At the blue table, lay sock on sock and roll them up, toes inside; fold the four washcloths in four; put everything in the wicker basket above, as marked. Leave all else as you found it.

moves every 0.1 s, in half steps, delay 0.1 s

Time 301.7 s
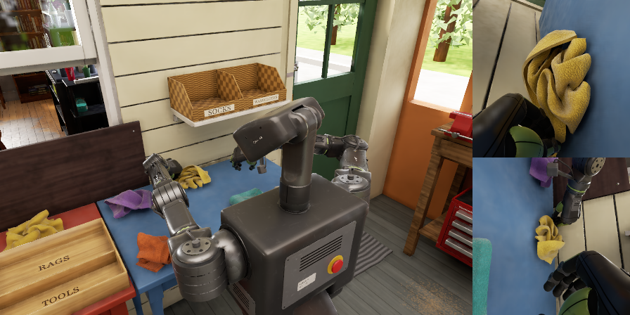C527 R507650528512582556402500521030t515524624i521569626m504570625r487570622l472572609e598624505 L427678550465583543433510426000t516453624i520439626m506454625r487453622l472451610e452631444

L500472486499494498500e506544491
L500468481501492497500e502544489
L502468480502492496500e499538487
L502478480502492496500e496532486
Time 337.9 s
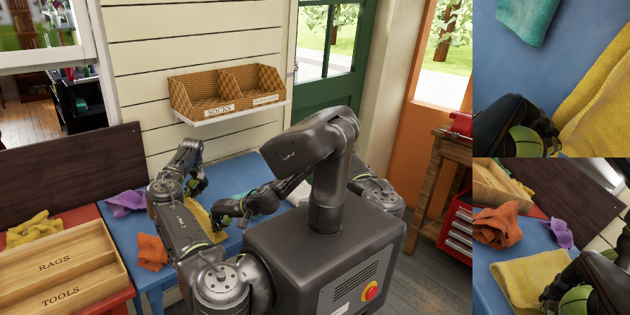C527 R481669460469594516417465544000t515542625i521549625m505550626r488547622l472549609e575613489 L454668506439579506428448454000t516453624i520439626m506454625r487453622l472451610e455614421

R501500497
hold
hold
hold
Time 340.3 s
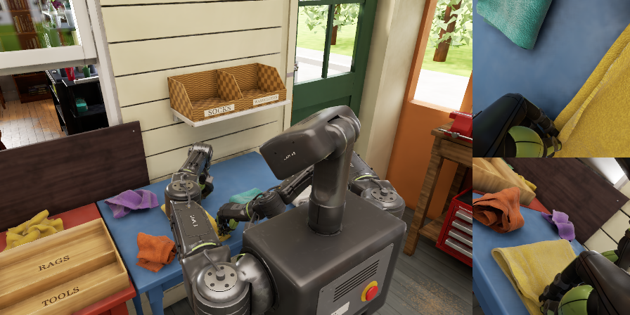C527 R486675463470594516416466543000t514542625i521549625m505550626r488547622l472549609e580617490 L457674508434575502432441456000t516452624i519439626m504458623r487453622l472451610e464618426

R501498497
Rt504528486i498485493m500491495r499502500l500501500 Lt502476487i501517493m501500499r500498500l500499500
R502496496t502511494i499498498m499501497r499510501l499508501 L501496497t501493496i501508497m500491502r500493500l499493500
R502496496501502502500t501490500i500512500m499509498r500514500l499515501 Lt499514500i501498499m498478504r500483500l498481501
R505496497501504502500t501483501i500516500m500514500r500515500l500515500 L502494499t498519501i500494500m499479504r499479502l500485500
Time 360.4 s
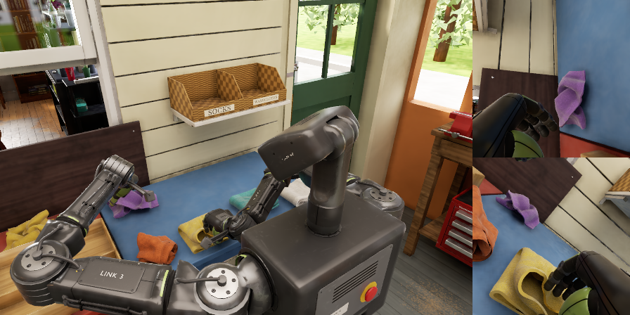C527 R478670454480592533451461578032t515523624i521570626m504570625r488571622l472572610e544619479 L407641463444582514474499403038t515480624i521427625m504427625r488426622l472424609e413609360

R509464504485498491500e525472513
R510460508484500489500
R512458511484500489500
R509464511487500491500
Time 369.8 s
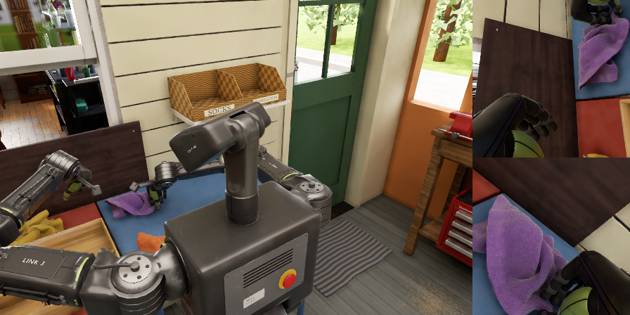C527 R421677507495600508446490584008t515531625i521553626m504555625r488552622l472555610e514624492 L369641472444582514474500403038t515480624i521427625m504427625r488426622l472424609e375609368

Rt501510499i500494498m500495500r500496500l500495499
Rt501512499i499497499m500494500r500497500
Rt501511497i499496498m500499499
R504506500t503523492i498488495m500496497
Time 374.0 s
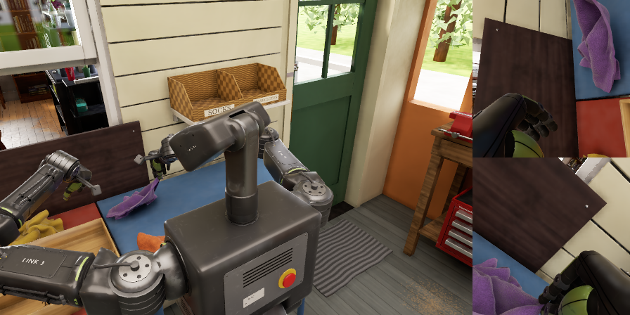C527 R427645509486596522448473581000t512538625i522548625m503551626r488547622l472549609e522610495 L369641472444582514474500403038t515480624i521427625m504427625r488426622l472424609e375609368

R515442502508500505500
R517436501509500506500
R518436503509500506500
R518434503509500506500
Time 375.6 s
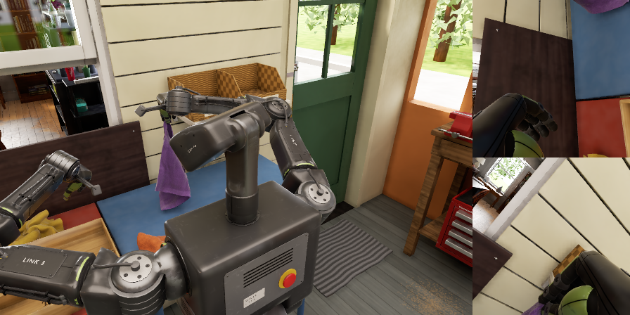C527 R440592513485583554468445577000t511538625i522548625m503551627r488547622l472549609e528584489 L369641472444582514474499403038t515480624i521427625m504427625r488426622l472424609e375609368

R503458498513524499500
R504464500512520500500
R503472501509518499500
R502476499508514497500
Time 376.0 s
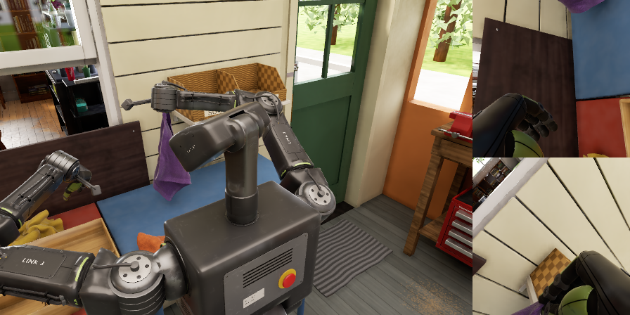C527 R440583513496578562481438576000t511538625i522548625m503551627r488547622l472549609e521578484 L369641472444582514474500403038t515480624i521427625m504427625r488426622l472424609e375609368

R502484499506510498500
R503490498503506501500
R503494498
hold
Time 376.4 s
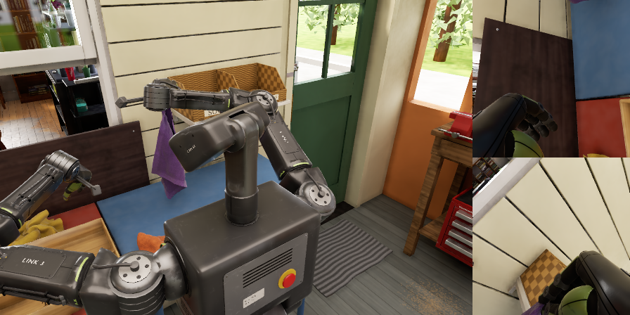C527 R440580513501576565485436575000t511538625i522548625m503551627r488547622l472549609e517576481 L369641472444582514474500403038t515480624i521427625m504427625r488426622l472424609e375609368

hold
hold
hold
hold
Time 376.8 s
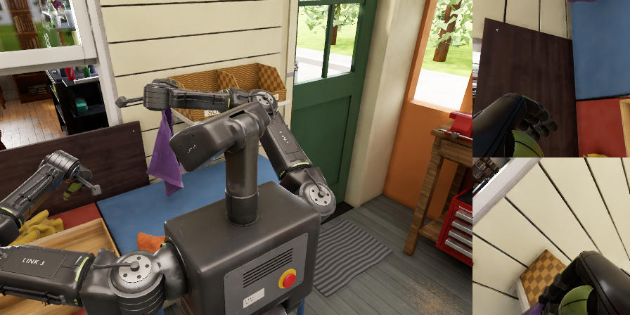C527 R440580513501576565485436575000t511538625i522548625m503551627r488547622l472549609e517576481 L369641472444582514474500403038t515480624i521427625m504427625r488426622l472424609e375609368

hold
hold
hold
hold
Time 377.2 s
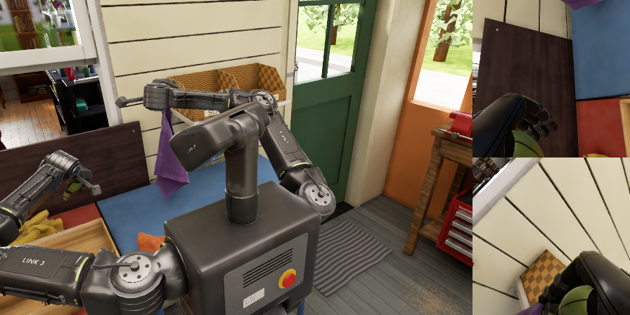C527 R440580513501576565485436575000t511538625i522548625m503551627r488547622l472549609e517576481 L369641472444582514474500403038t515480624i521427625m504427625r488426622l472424609e375609368

hold
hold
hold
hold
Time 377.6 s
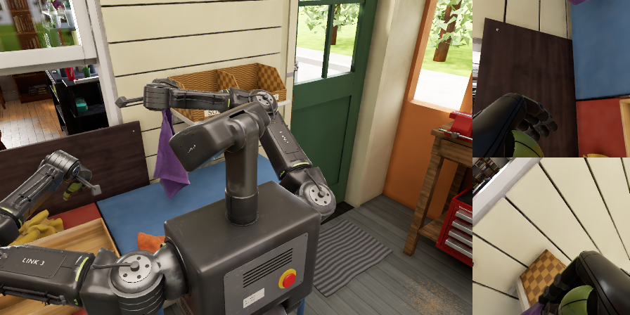C527 R440580513501576565485436575000t511538625i522548625m503551627r488547622l472549609e517576481 L369641472444582514474500403038t515480624i521427625m504427625r488426622l472424609e375609368

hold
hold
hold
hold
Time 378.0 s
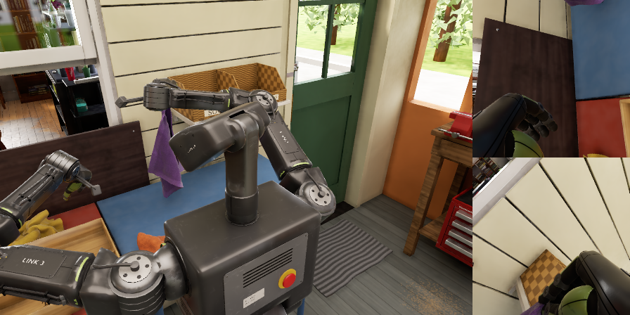C527 R440580513501576565485436575000t511538625i522548625m503551627r488547622l472549609e517576481 L369641472444582514474500403038t515480624i521427625m504427625r488426622l472424609e375609368

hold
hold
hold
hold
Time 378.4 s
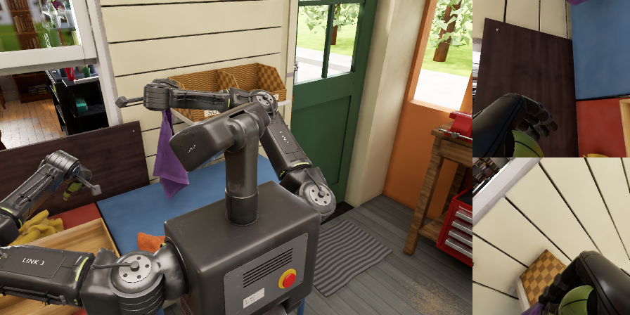C527 R440580513501576565485436575000t511538625i522548625m503551627r488547622l472549609e517576481 L369641472444582514474500403038t515480624i521427625m504427625r488426622l472424609e375609368

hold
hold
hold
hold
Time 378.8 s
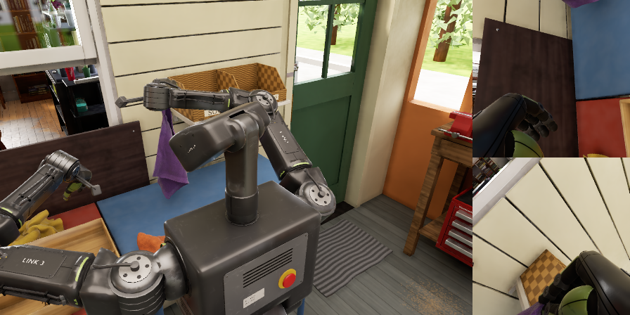C527 R440580513501576565485436575000t511538625i522548625m503551627r488547622l472549609e517576481 L369641472444582514474500403038t515480624i521427625m504427625r488426622l472424609e375609368

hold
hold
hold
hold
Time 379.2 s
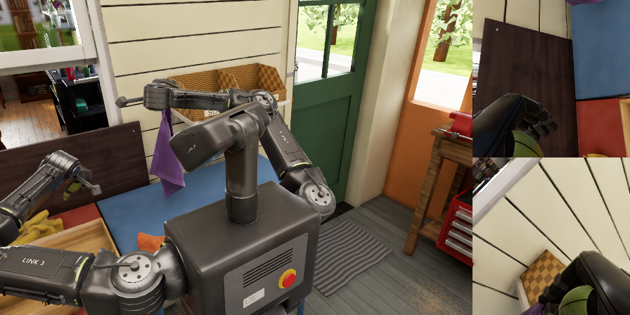C527 R440580513501576565485436575000t511538625i522548625m503551627r488547622l472549609e517576481 L369641472444582514474500403038t515480624i521427625m504427625r488426622l472424609e375609368

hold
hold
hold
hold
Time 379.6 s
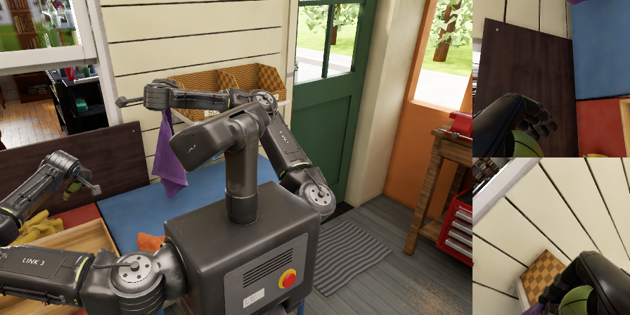C527 R440580513501576565485436575000t511538625i522548625m503551627r488547622l472549609e517576481 L369641472444582514474500403038t515480624i521427625m504427625r488426622l472424609e375609368

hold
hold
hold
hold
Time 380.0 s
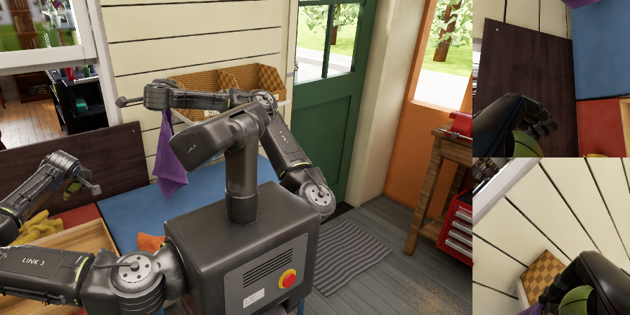C527 R440580513501576565485436575000t511538625i522548625m503551627r488547622l472549609e517576481 L369641472444582514474500403038t515480624i521427625m504427625r488426622l472424609e375609368

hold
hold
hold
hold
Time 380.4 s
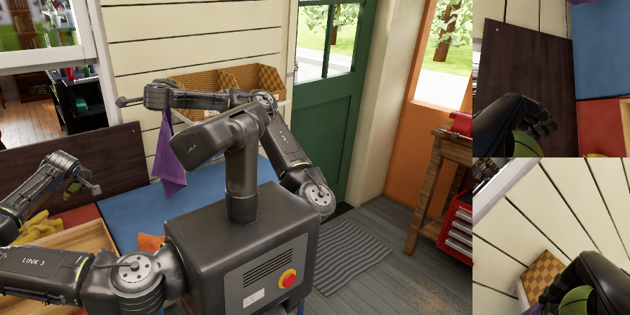C527 R440580513501576565485436575000t511538625i522548625m503551627r488547622l472549609e517576481 L369641472444582514474500403038t515480624i521427625m504427625r488426622l472424609e375609368

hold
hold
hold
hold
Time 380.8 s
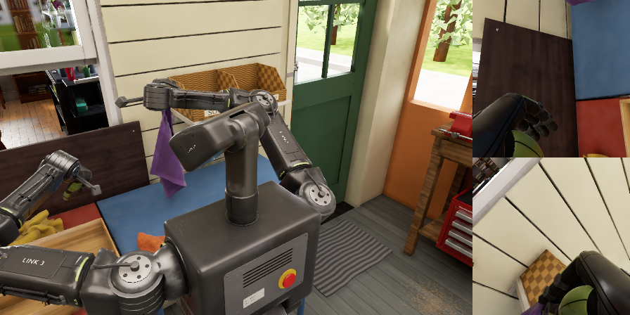C527 R440580513501576565485436575000t511538625i522548625m503551627r488547622l472549609e517576481 L369641472444582514474500403038t515480624i521427625m504427625r488426622l472424609e375609368

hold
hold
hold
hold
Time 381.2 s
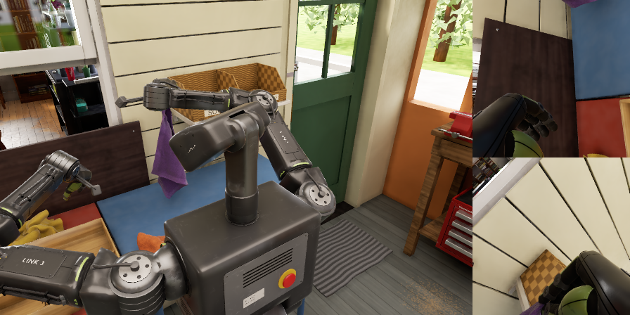C527 R440580513501576565485436575000t511538625i522548625m503551627r488547622l472549609e517576481 L369641472444582514474500403038t515480624i521427625m504427625r488426622l472424609e375609368

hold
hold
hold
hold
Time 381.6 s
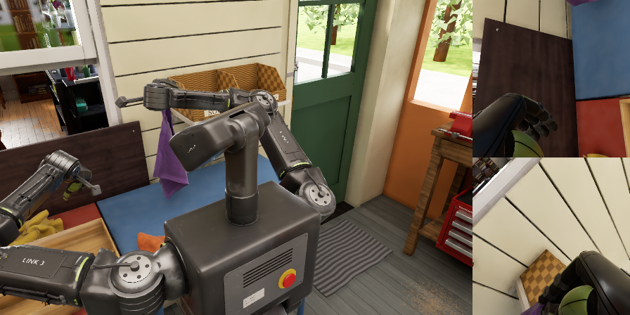C527 R440580513501576565485436575000t511538625i522548625m503551627r488547622l472549609e517576481 L369641472444582514474500403038t515480624i521427625m504427625r488426622l472424609e375609368

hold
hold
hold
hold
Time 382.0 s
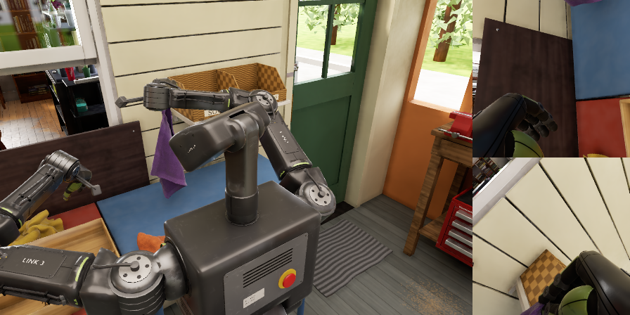C527 R440580513501576565485436575000t511538625i522548625m503551627r488547622l472549609e517576481 L369641472444582514474500403038t515480624i521427625m504427625r488426622l472424609e375609368

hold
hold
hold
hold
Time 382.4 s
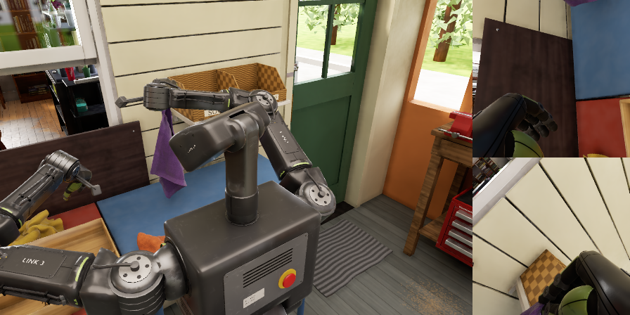C527 R440580513501576565485436575000t511538625i522548625m503551627r488547622l472549609e517576481 L369641472444582514474500403038t515480624i521427625m504427625r488426622l472424609e375609368

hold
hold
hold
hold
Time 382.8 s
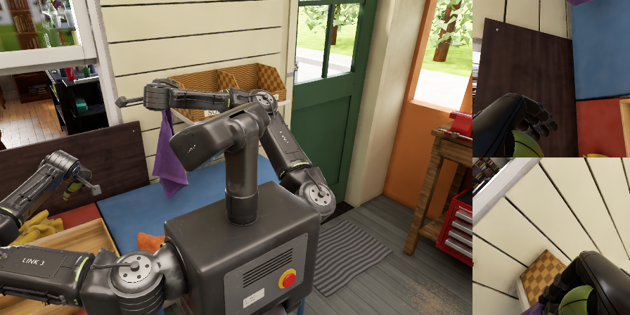C527 R440580513501576565485436575000t511538625i522548625m503551627r488547622l472549609e517576481 L369641472444582514474500403038t515480624i521427625m504427625r488426622l472424609e375609368

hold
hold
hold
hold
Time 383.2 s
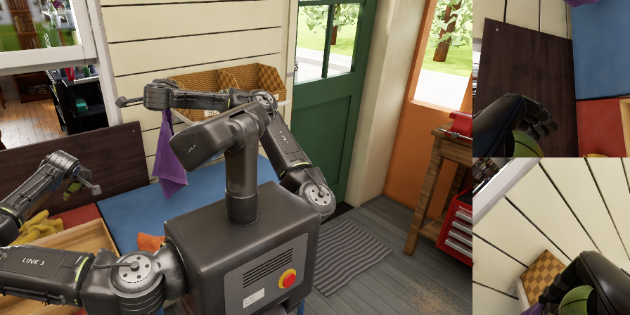C527 R440580513501576565485436575000t511538625i522548625m503551627r488547622l472549609e517576481 L369641472444582514474500403038t515480624i521427625m504427625r488426622l472424609e375609368

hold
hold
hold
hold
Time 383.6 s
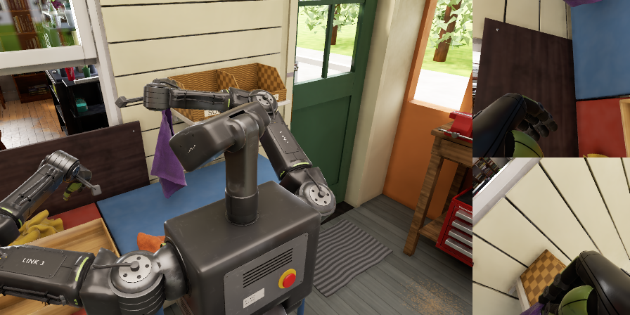C527 R440580513501576565485436575000t511538625i522548625m503551627r488547622l472549609e517576481 L369641472444582514474500403038t515480624i521427625m504427625r488426622l472424609e375609368

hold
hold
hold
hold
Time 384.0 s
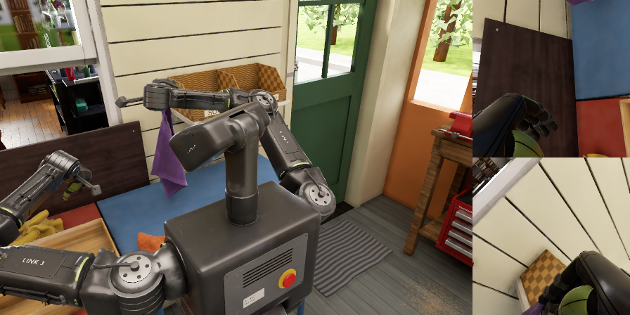C527 R440580513501576565485436575000t511538625i522548625m503551627r488547622l472549609e517576481 L369641472444582514474500403038t515480624i521427625m504427625r488426622l472424609e375609368

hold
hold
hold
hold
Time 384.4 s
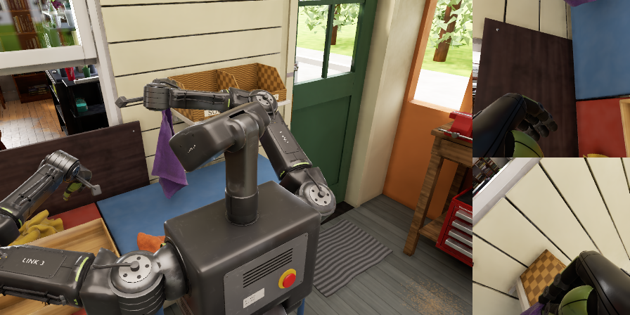C527 R440580513501576565485436575000t511538625i522548625m503551627r488547622l472549609e517576481 L369641472444582514474500403038t515480624i521427625m504427625r488426622l472424609e375609368

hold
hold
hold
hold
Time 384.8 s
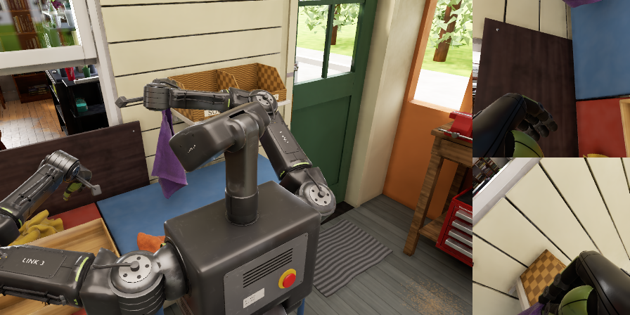C527 R440580513501576565485436575000t511538625i522548625m503551627r488547622l472549609e517576481 L369641472444582514474500403038t515480624i521427625m504427625r488426622l472424609e375609368

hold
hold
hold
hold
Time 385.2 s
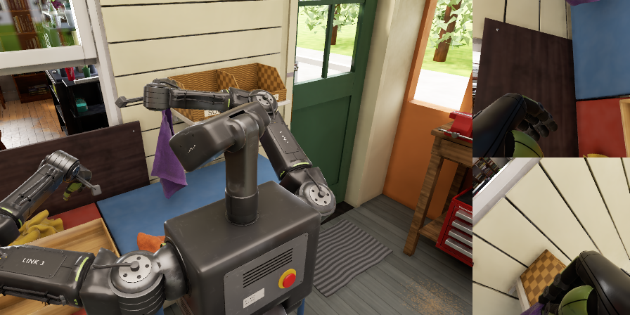C527 R440580513501576565485436575000t511538625i522548625m503551627r488547622l472549609e517576481 L369641472444582514474500403038t515480624i521427625m504427625r488426622l472424609e375609368

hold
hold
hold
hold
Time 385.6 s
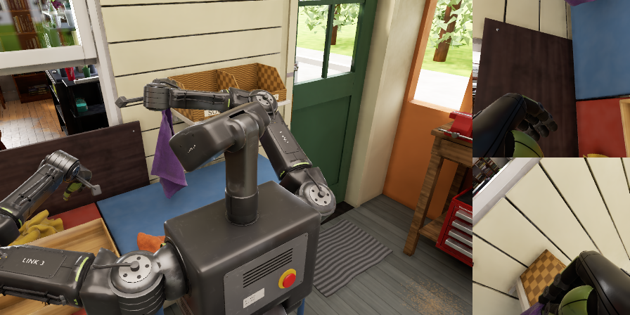C527 R440580513501576565485436575000t511538625i522548625m503551627r488547622l472549609e517576481 L369641472444582514474500403038t515480624i521427625m504427625r488426622l472424609e375609368

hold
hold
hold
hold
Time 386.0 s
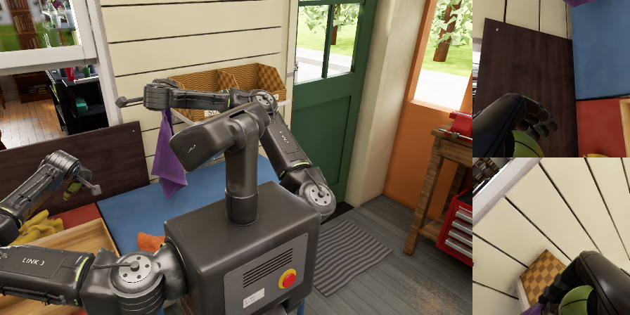C527 R440580513501576565485436575000t511538625i522548625m503551627r488547622l472549609e517576481 L369641472444582514474500403038t515480624i521427625m504427625r488426622l472424609e375609368

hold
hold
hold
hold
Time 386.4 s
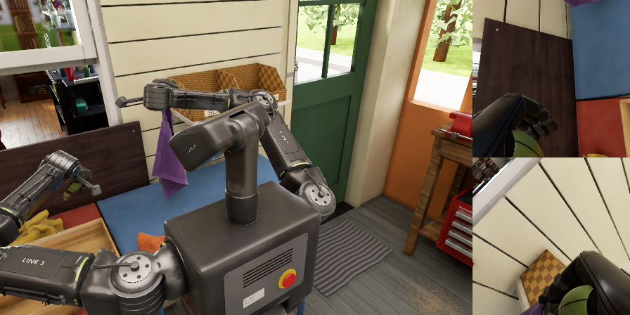C527 R440580513501576565485436575000t511538625i522548625m503551627r488547622l472549609e517576481 L369641472444582514474500403038t515480624i521427625m504427625r488426622l472424609e375609368

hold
L506496501499500498500
L507494503500498496500
L509492506499498491500
L510490508499498487500
L512488511498496485500
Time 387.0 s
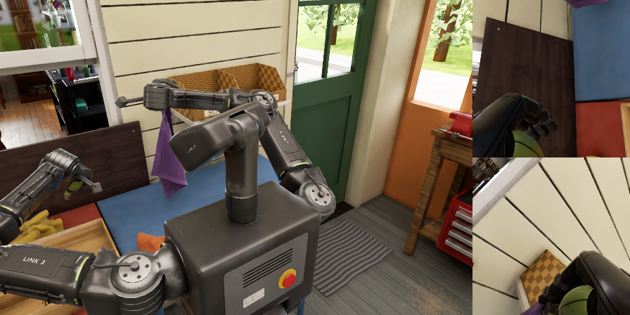C527 R440580513501576565485436575000t511538625i522548625m503551627r488547622l472549609e517576481 L370641473447584513475500403038t515480624i521427625m504427625r488426622l472424609e375608370

L515486512497494481500
L519484514497494476500
L522484517496494474500
L523484518493494471500
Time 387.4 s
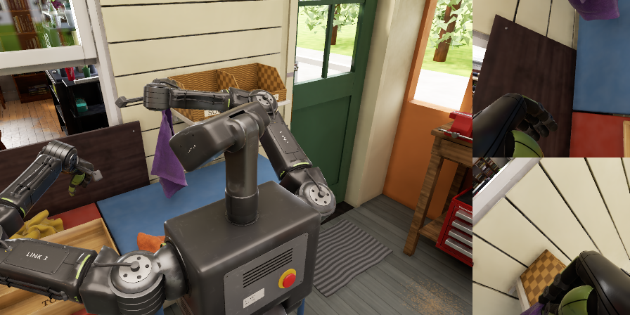C527 R440580513501576565485436575000t511538625i522548625m503551627r488547622l472549609e517576481 L372638475460591510479501402038t515480624i521427625m504427625r488426622l472424609e376607374

L525482520494494468500
L525484520496492467500
L526486519496492467500
L525486517494492468500
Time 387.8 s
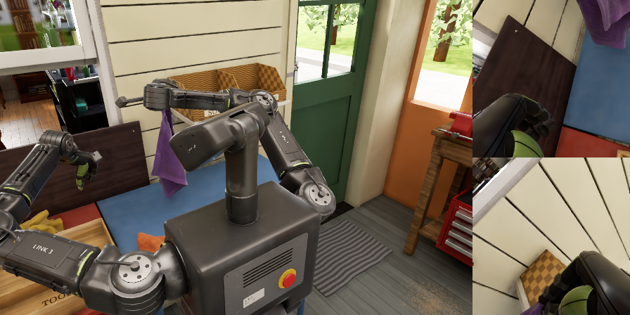C527 R440580513501576565485436575000t511538625i522548625m503551627r488547622l472549609e517576481 L378636479482598504484501401038t515480624i521427625m504427625r488426622l472424609e378606381

L525486517494492468500
L526488519497492469500
L526490519498492468500
L526490514498492468500
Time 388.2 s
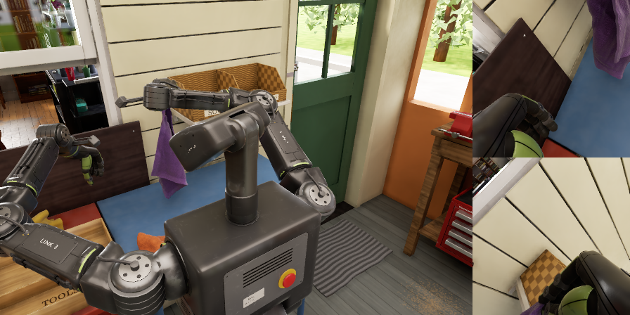C527 R440580513501576565485436575000t511538625i522548625m503551627r488547622l472549609e517576481 L384633484506600500491500400038t515480624i521427625m504427625r488426622l472424609e380607388

L525490513500492469500e505504516
L526488512501492468500e504504510
R504498500 L526490512501492468500
L526492512500492467500
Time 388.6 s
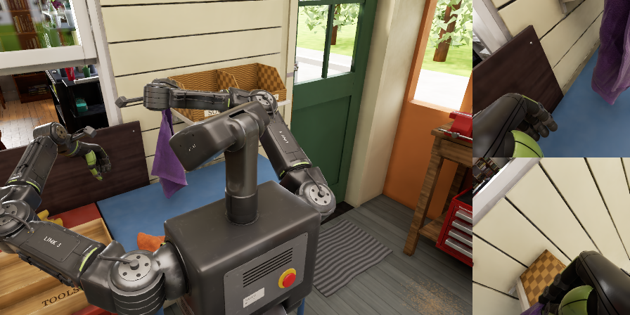C527 R440580513501576565485436575000t511538625i522548625m503551627r488547622l472549609e517576481 L391631487534594501498501400038t515480624i521427625m504427625r488426622l472424609e381609391

L529492512500492467500
L532494513501492468500
L535496513500492469500
L539498513498492468500
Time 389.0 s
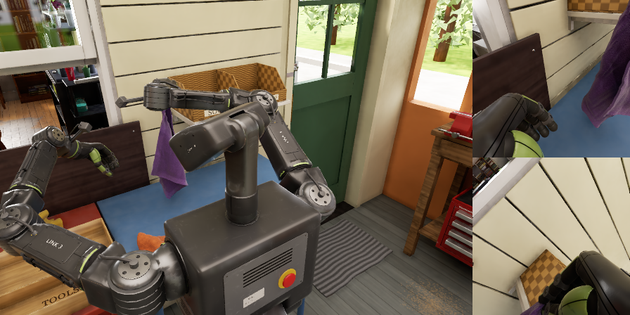C527 R440580513501576565485436575000t511538625i522548625m503551627r488547622l472549609e517576481 L397630490553585503504501400038t515480624i521427625m504427625r488426622l472424609e381612392

L540500515501492468500
L546504516503492472500
L548508517503492475500
L547512515502494477500
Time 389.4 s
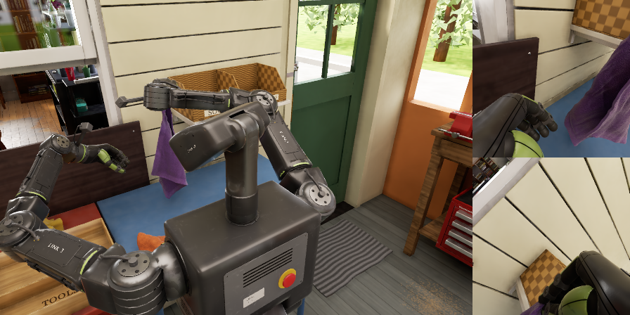C527 R440580513501576565485436575000t511538625i522548625m503551627r488547622l472549609e517576481 L406630494571570507510500401038t515480624i521427625m504427625r488426622l472424609e381617393

L542512514502496480500e503524501
L536510512502496485500e502514503
L530508509502496489500
L525508505502498492500
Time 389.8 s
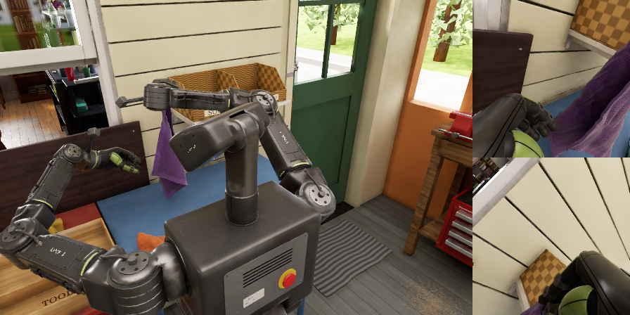C527 R440580513501576565485436575000t511538625i522548625m503551627r488547622l472549609e517576481 L416632497581558511514500401038t515480624i521427625m504427625r488426622l472424609e381623393

L517504504501498494500
hold
hold
hold
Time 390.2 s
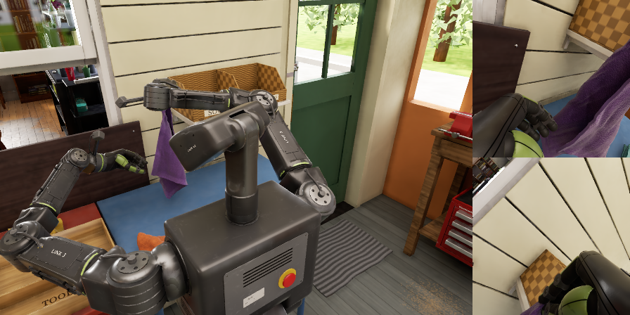C527 R440580513501576565485436575000t511538625i522548625m503551627r488547622l472549609e517576481 L418633498583555513515500401038t515480624i521427625m504427625r488426622l472424609e381624393

hold
hold
L502498499
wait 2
L507502500
L513506501
L520510502
L524510504
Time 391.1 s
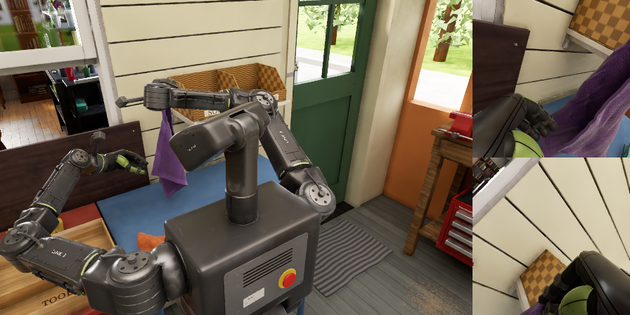C527 R440580513501576565485436575000t511538625i522548625m503551627r488547622l472549609e517576481 L419634498583555513515500401038t515480624i521427625m504427625r488426622l472424609e382625394

L527510504
L525510503
L521510503
L517508504
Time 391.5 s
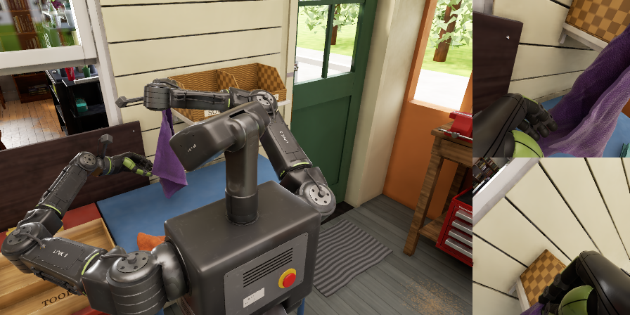C527 R440580513501576565485436575000t511538625i522548625m503551627r488547622l472549609e517576481 L425637499583555513515500401038t515480624i521427625m504427625r488426622l472424609e382626394

hold
hold
hold
L507498500t500495500i500505500m500505500r500505500l500505500
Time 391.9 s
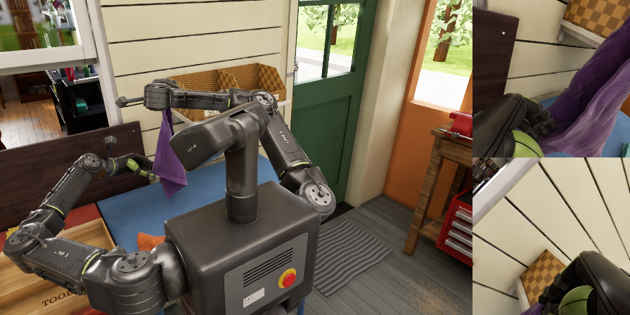C527 R440580513501576565485436575000t511538625i522548625m503551627r488547622l472549609e517576481 L426638500583555513515500401038t515480624i521427625m504427625r488426622l472424609e382626395

L510498501
L511500502t500495500i500505500m500505500r500506500l500505500
L509498504t500496500i500505500m500505500r500506500l500505500
Lt500496500i500505500m500505500r500506500l500505500
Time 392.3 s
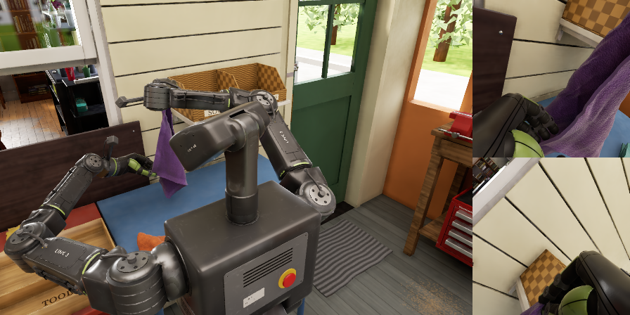C527 R440580513501576565485436575000t511538625i522548625m503551627r488547622l472549609e517576481 L427639500583555513515500401027t515474624i521432625m504432625r488432622l472430609e383626395

Lt500496500i500506500m500505500r500506500l500505500
Lt500496500i500506500m500505500r500506500l500505500
Lt500496500i500506500m500505500r500506500l500505500
Lt499496500i500506500m500505500r500506500l500505500
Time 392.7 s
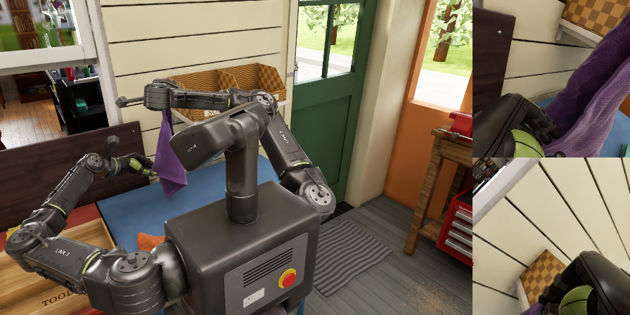C527 R440580513501576565485436575000t511538625i522548625m503551627r488547622l472549609e517576481 L428639501583555513515500401015t516469624i521440626m504439625r488440622l472437609e383626396

Lt499495500i500506500m500505500r500506500l500505500
Lt500495500i500506500m500505500r500506500l500505500
Lt500495500i500505500m500505500l500505500
Lt500495500i500507499m500505500r500506499l500505500
